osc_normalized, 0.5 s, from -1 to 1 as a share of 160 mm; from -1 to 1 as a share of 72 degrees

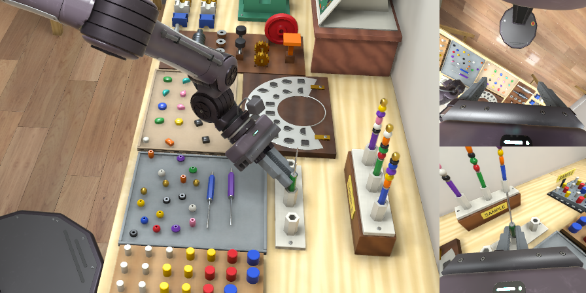R 562 -506 73, 45 -73 -52, -85 -52 0, 12. L 304 -52 413, 0 0 -100, 0 100 0, 110. Base. Camera 85 -1170 922, 32 65 -69, 90 -43 2

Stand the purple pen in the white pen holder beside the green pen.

[-0.015, 0.027, 0.018, 0.000, 0.000, 0.000, 0.53, 0.000, 0.000, 0.000, 0.000, 0.000, 0.000, -1.00, 0.000, 0.000, 0.000]
